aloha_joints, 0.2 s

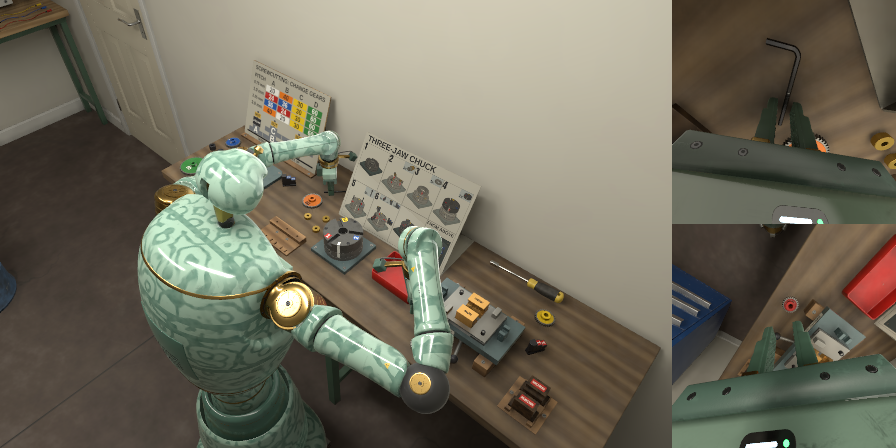R joints 128 88 -94 132 -124 137 -143, 327 -375 211, 0 0 -100, 66 75 0, 24. L joints 86 23 -77 50 108 -105 14, 647 233 12, 1 -1 -100, -71 -71 0, 18. Torso joints 272. Base. Camera -298 -771 1212, 49 51 -71, 70 -72 -3
[1.501, 0.399, -1.346, 0.879, 1.890, -1.825, 0.250, 0.16, 2.240, 1.543, -1.635, 2.312, -2.170, 2.386, -2.502, 0.21, 0.272, 0.000, 0.000, 0.000]

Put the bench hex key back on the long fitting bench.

[1.499, 0.400, -1.346, 0.883, 1.889, -1.824, 0.253, 0.16, 2.240, 1.543, -1.635, 2.312, -2.171, 2.387, -2.502, 0.21, 0.272, 0.000, 0.000, 0.000]
